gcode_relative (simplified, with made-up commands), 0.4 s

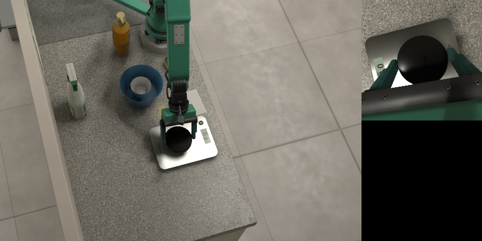R 388 275 63, 40 28 -87, 68 -73 7, 98. Camera 1159 532 1823, -42 -14 -89, -46 88 8

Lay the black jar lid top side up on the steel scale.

G91 G1 X0.0 Y0.0 Z0.0 A0.0 B0.0 C0.0 S95.6
